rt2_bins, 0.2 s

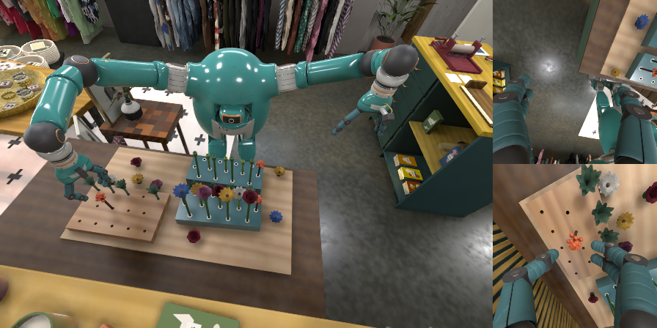R 525 -458 181, 0 0 -100, -84 54 0, 48, tips 0 -33 146, 12 32 146, -12 32 147. L 426 395 324, 0 0 -100, 0 -100 0, 126, tips 0 75 145, 12 -74 147, -12 -74 147. Base. Camera 933 -30 823, -61 8 -79, 7 100 5

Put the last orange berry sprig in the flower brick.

0 129 128 108 128 128 128 170 128 132 128 128 125 129 128 124 128 128 128 128 128 128 128 0 128 128 128 128 128 128 128 128 128 128 128 128
